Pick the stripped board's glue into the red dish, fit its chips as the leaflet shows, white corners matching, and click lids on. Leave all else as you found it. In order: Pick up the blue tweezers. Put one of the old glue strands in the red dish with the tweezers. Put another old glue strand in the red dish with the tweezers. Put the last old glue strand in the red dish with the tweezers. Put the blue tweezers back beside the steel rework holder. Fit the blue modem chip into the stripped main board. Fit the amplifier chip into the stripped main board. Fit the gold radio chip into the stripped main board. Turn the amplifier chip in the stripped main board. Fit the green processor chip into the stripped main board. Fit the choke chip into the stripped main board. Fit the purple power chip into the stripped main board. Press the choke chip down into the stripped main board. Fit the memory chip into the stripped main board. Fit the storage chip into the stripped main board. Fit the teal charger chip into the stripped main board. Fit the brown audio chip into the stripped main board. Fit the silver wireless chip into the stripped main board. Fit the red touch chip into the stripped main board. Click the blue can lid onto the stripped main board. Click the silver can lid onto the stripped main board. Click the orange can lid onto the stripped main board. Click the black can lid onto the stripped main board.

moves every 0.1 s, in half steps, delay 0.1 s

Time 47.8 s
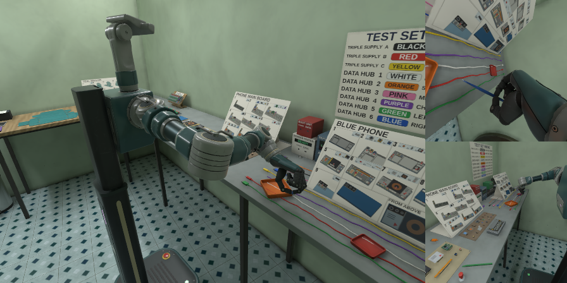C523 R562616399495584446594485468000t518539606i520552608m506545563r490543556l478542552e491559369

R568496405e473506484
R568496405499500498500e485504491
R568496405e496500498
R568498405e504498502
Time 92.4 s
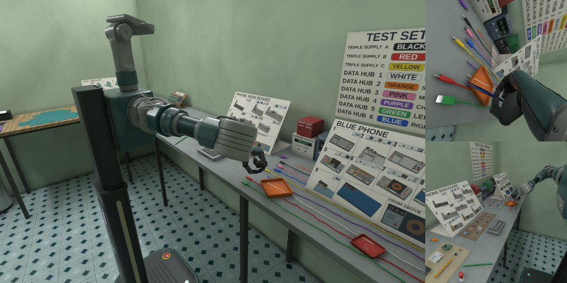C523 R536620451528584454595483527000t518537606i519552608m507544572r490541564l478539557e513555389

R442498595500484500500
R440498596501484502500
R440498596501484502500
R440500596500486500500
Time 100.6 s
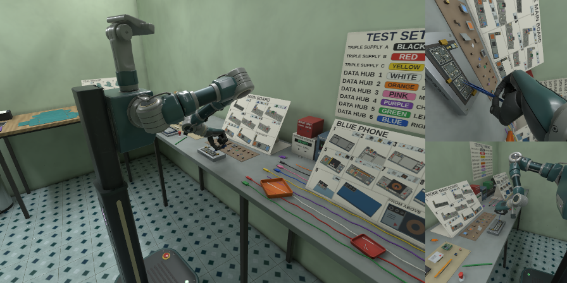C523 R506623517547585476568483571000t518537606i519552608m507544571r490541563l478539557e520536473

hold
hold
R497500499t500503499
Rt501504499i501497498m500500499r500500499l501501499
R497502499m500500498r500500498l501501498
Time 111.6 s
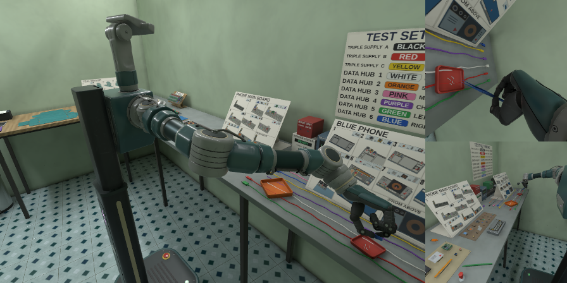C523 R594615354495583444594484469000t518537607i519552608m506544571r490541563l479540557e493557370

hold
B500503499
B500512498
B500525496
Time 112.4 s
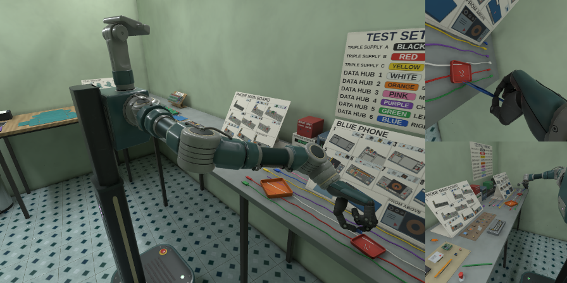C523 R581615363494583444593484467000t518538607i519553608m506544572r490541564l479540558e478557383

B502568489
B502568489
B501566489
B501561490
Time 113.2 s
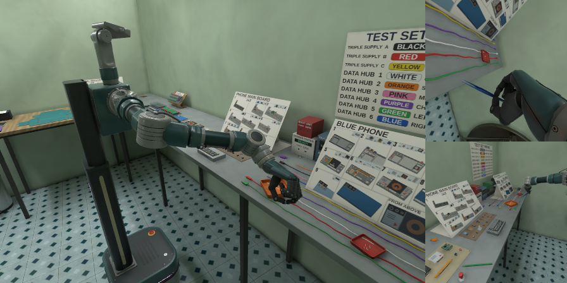C523 R546615392491583444591484462000t518538607i519553608m506544572r490541564l479540558e446557417

hold
hold
hold
hold
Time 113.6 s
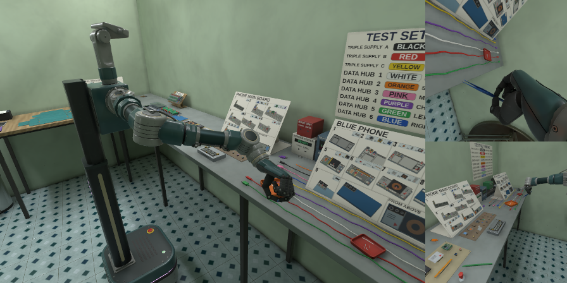C523 R545615392491583445591484461000t518538607i519553608m506544572r490541564l479540558e446557417

hold
hold
hold
hold
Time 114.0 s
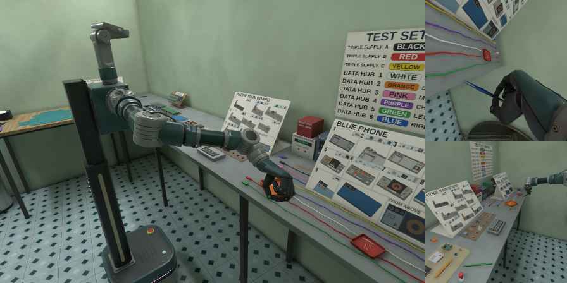C523 R544615393491583445591484462000t518538607i519553608m506544572r490541564l479540558e445557417

R492498514502500499500t500502498
R486500530503502498500i500498499
R473502555508502497500m500500499r500500499
R465506576512504497500l500500499
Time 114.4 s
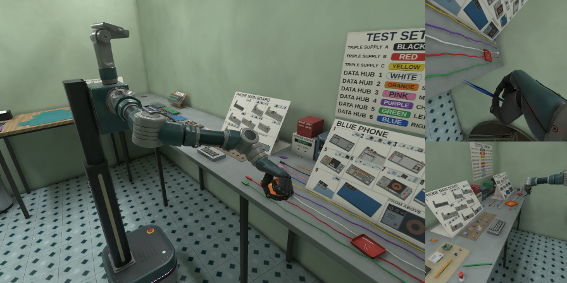C523 R543615397491584446590484461000t517538606i519553608m506544572r490541564l479540558e444557416

R458506592515504498500
R455508599517506497500
R453508602517506497500e494508499
R454508604517504497500
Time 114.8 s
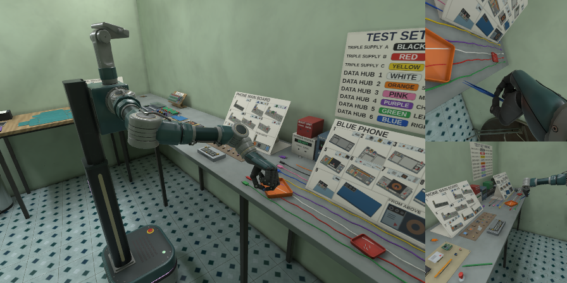C523 R535617415492589455589486456000t517538606i519552608m506544571r490541563l479540557e441557415

R454508604517504497500
R453510602517506497500
R455508601518506496500
R455508601517506494500
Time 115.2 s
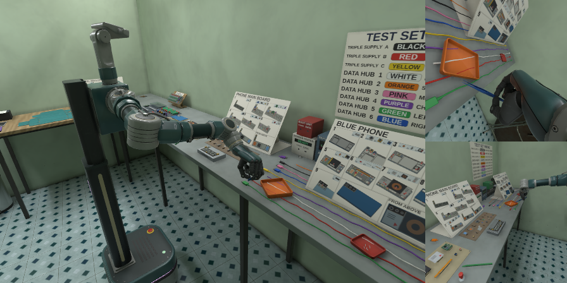C523 R526619437494594466587488452000t517538606i519552608m506544571r490541563l479540557e442557416

R455508601516506495500
R453510602516506495500
R453510602517504497500
R455508601516504495500
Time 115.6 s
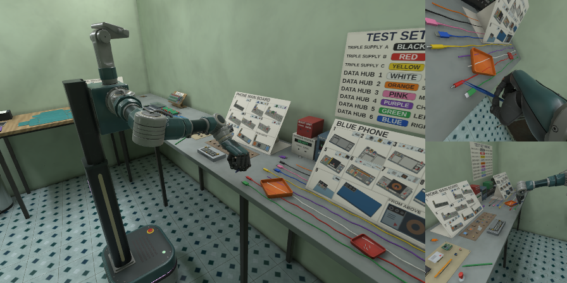C523 R518621458498597477584490448000t517538606i519552608m506544571r490541563l479540557e448556419

R455508601516504495500
R455510601517506494500
R454508600517506494500
R454510600516506495500
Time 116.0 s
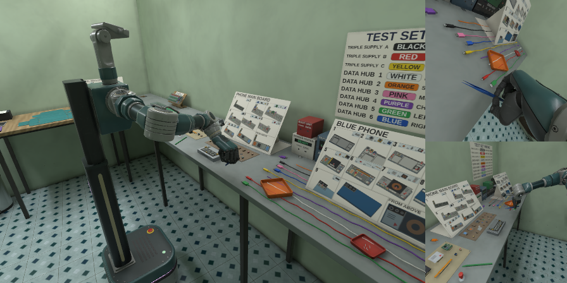C523 R509624479502599488582492444000t517538606i519552608m506544571r490541563l479540557e457555426

R456512596515504493500
R461518585513504494500
R472526557511504495500
R485534528508502497500
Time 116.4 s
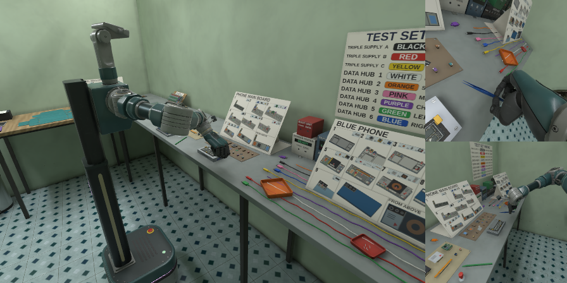C523 R502627498506600498580494441000t517538606i519552608m506544571r490541563l479540557e467556436

R493524507e512488511
R496510500502500499500e506484506
Re501490502
hold
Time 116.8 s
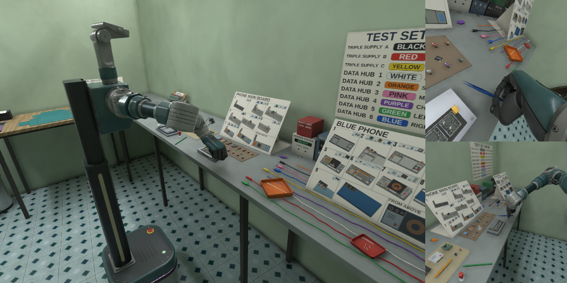C523 R501631500507600500580494440000t517538606i519552608m506544571r490541563l479540557e469555438

hold
hold
hold
R502498499
hold
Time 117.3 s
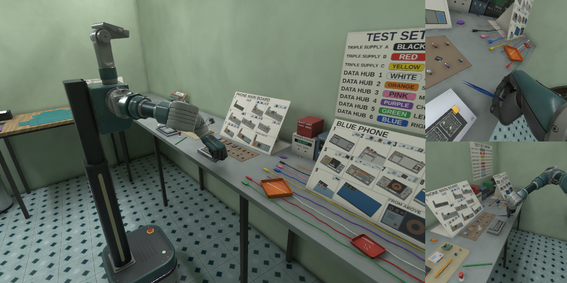C523 R501631499507600500580495440000t517538606i519552608m506544571r490541563l479540557e469555438

hold
hold
R497508499
R499518498500502500500
R501528497
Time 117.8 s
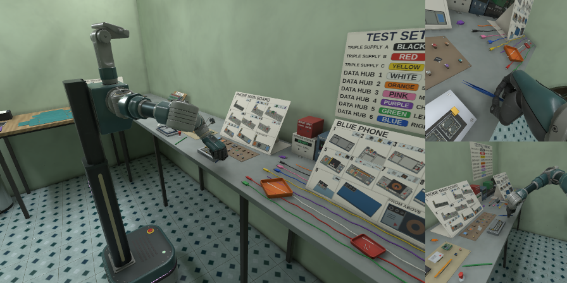C523 R501632499507600500580495440000t517538606i519552608m506544571r490541563l479540557e469555438

R502530496499504498500
R501528497
R499522498
R497514499
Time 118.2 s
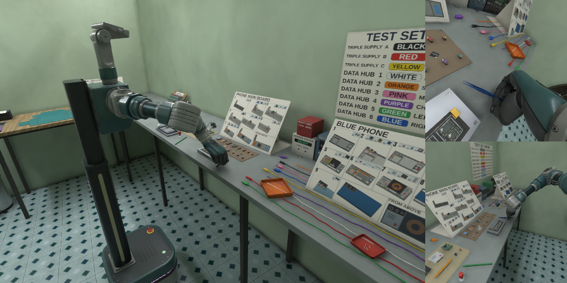C523 R502638499507600500579494438000t517538606i519552608m506544571r490541563l479540557e470556440

R497508499
hold
R498500501
hold
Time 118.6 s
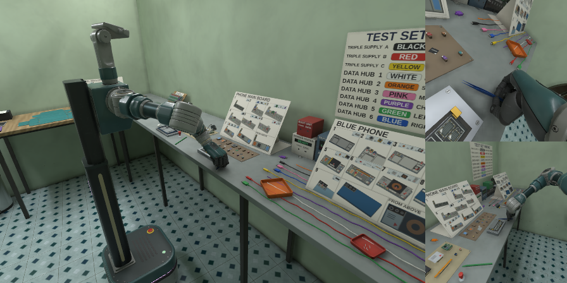C523 R502640498507600500578494438000t517538606i519552608m506544571r490541563l479540557e471557440

hold
Rt500501500
Rt501500500i500499500
Rt500499500i500501500
Rt500498500i500502500
Rt500498500i500503500
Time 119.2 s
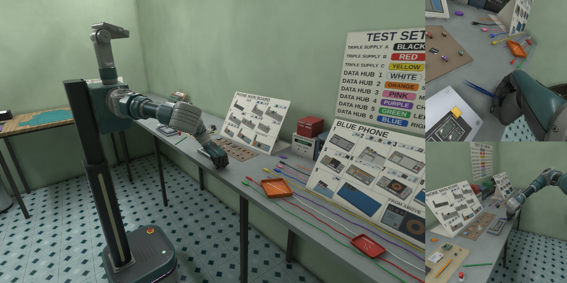C523 R502640498507600500579494438000t518537606i519553608m506544571r490541563l479540557e471557440

Rt500497500i500503500
Rt500494500i499508500m500500501r500500501l500500501
Rt500496500m500500502r500500502l500500502
Rt500498500
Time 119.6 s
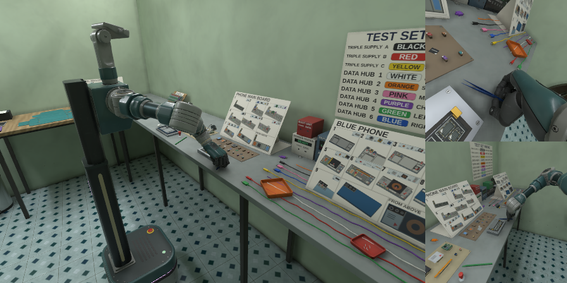C523 R502640498507600500579494438004t517532606i519559608m506544571r490541563l479540557e471557440

Rm500500502r500500502
Rm500500502l500499501
hold
R498494501
R497482502
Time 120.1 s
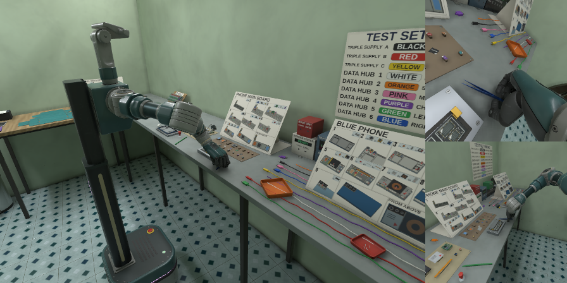C523 R502640498507600500579494438007t517531606i518562608m506544574r490541565l478539559e471557440

R498466508
R503450520500502500500
R510454543t500501500i500499499
R522476573500502500500e545488568
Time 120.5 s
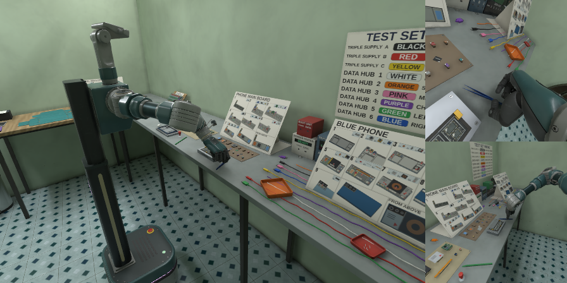C523 R503632502507600500578494438007t517532606i518562608m506544574r490541565l478539559e472555442

R529498595e556490597
R531504603498502501500
R530504601
R529504600500504500500
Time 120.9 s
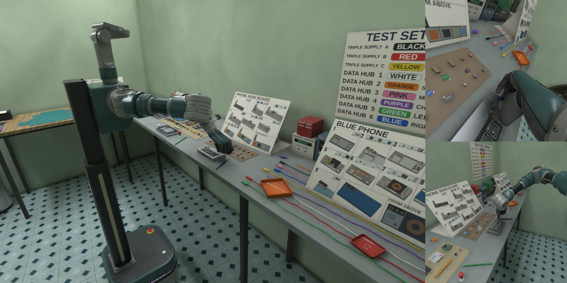C523 R510632522506600499577495437006t517532606i518562607m506544574r490541565l478539559e482554462

R529502600
R527504596
R524504584
R519508564
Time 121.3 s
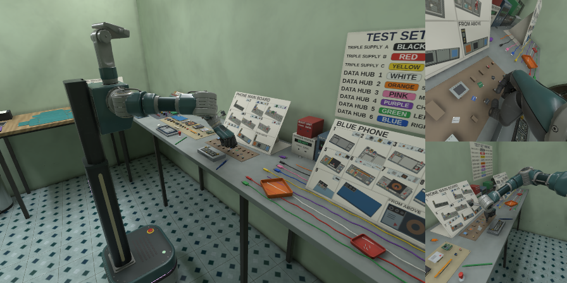C523 R516633542506600499576495435006t517532606i518562607m506544574r490541565l478539559e487556481

R511512540
R504516518
R499514506
R497508499500502500500
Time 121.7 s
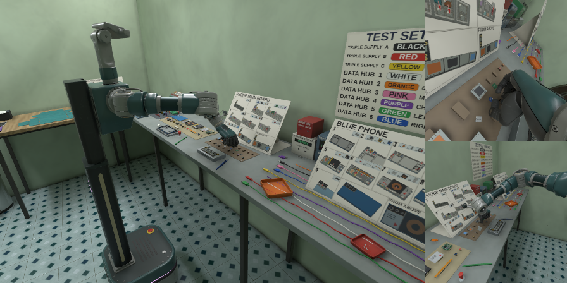C523 R518636547506600500576495436006t517532606i518562607m506544574r490541565l478539559e487558487

hold
hold
hold
R495508503501498497500
R494516506
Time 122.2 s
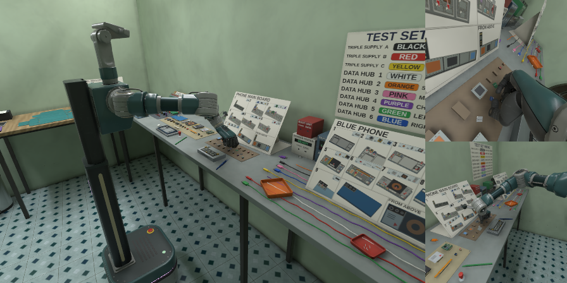C523 R518636547506600500576495435006t517532606i518562607m506544574r490541565l478539559e487558488

R494520506
R498514504
R498508501
hold
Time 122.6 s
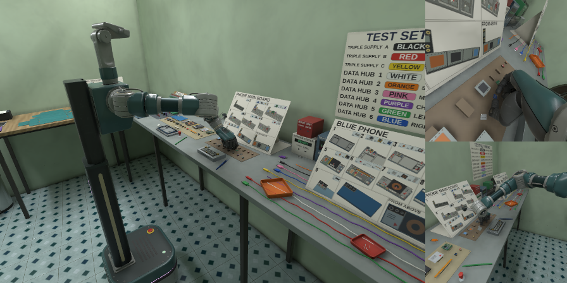C523 R517639548507600500576494436005t517533606i518562607m506544574r490541565l478539559e487559489

hold
R499506498500500500500t501501501i500498500
Rt501503501i501496500
hold
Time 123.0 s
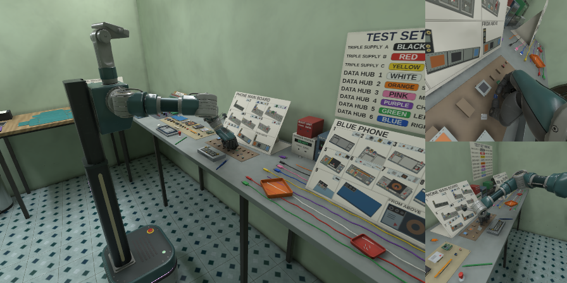C523 R517640548507600500576495436003t517534605i518560607m506544574r490541565l478539559e487560489

R497504499500500500500t500503501i500496500
Ri500496500
Ri500496501
Rt501499500i500499499
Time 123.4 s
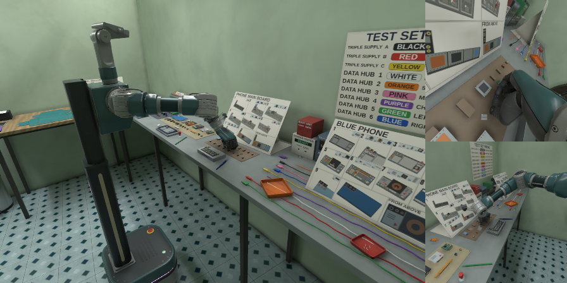C523 R517639548507600501576495435000t517536606i519557608m507544574r490541565l478539559e487560488

Rt501500499i501498498m500500497r500500498l501501498
Rr500500497
Rt500503500i500497500m500500497l501500497
Ri500497500m500500497r500500497l500500498
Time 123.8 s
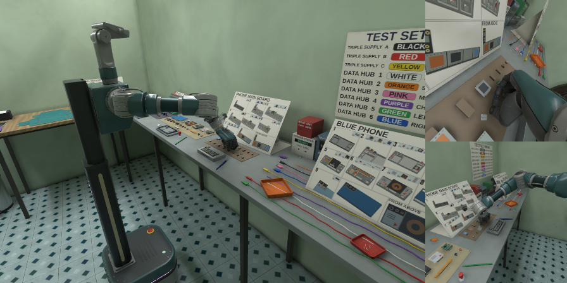C523 R517640548507600501576495435000t518535605i519557607m507544571r490541563l479539557e487560488

hold
Rm500500497r500500497l500501498
hold
Rm500500497r500501498l500501498
hold
R497502499t500502499m500500499
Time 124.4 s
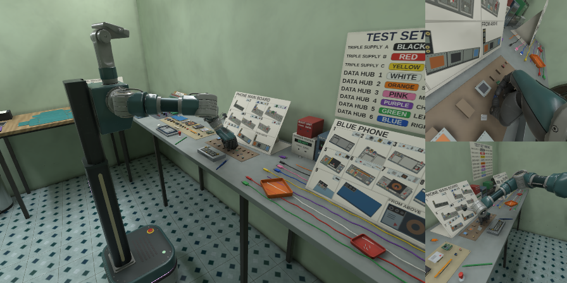C523 R517639548507600501576495435000t517536606i519556608m507544566r490541559l479541554e487560488

R497494499i500498499m500500501r499500500
R496486500t500501500r499500501l500500501
R496478500m500500502r500500502
R496478500m500500502l501499502
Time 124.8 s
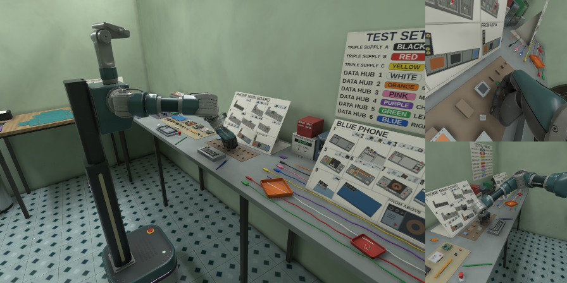C523 R517637548507600500576495436000t517535606i519556608m507544567r490541560l478541554e487559488

R497486499r500500502
Ri500499500m500500502
Rl500500501
hold
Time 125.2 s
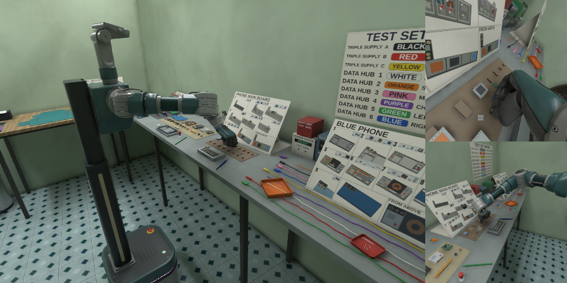C523 R517636548507600500576495436000t517535606i519556608m507543570r490541562l479540556e487558487

R497498499
R497488499r500499501
R496476500500506500500
R491474501500528500500
